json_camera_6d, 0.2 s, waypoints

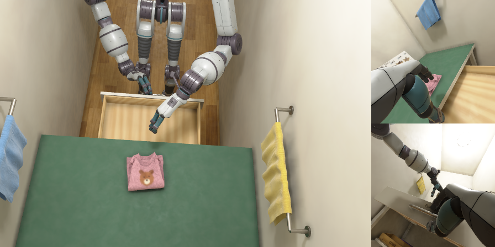R -210 -164 1946, 42 90 -7, 25 -19 -95, 36, tips 21 31 153, 30 89 154, 6 86 153. L -116 -9 1641, -29 58 76, 56 -54 63, 100, tips 21 2 153, 30 -118 155, 6 -118 155. Base. Camera 2385, 11 -45 -88
{"right": {"position": [-0.210, -0.164, 1.946], "rotation": [0.872, -0.382, 0.306, 0.248, -0.194, -0.949], "gripper": 0.036, "thumb": [0.021, 0.031, 0.153], "index": [0.030, 0.089, 0.154], "middle": [0.006, 0.086, 0.153]}, "left": {"position": [-0.116, -0.009, 1.641], "rotation": [-0.777, -0.606, 0.169, 0.560, -0.543, 0.626], "gripper": 0.100, "thumb": [0.021, 0.002, 0.153], "index": [0.030, -0.118, 0.155], "middle": [0.006, -0.118, 0.155]}, "base": [0.000, 0.000, 0.000]}

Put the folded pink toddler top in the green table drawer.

{"right": {"position": [-0.211, -0.164, 1.946], "rotation": [0.872, -0.381, 0.306, 0.248, -0.193, -0.949], "gripper": 0.037, "thumb": [0.021, 0.030, 0.153], "index": [0.030, 0.087, 0.154], "middle": [0.005, 0.086, 0.154]}, "left": {"position": [-0.117, -0.009, 1.641], "rotation": [-0.777, -0.607, 0.168, 0.560, -0.543, 0.626], "gripper": 0.099, "thumb": [0.021, 0.002, 0.153], "index": [0.030, -0.118, 0.155], "middle": [0.006, -0.118, 0.155]}, "base": [0.000, 0.000, 0.000]}
